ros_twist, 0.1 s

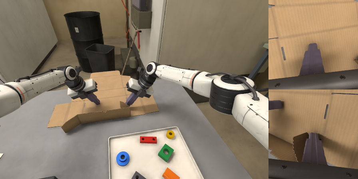R 626 -53 21, 3 53 -85, 2 -85 -53, 0. L 690 101 17, 25 -31 -92, -3 -95 31, 0. Base. Head -10 40. Camera 151 -15 534, 76 -13 -64, -17 -98 0

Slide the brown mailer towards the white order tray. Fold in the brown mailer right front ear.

right_twist: {linear: {x: -0.067, y: 0.055, z: 0.002}, angular: {x: -0.15, y: 0.06, z: 0.00}}
right_gripper: {position: 0.000}
left_twist: {linear: {x: 0.000, y: 0.000, z: 0.000}, angular: {x: 0.00, y: 0.00, z: 0.00}}
left_gripper: {position: 0.000}
cmd_vel: {linear: {x: 0.000, y: 0.000}, angular: {z: 0.00}}
head: {pan: 0.00, tilt: 0.00}
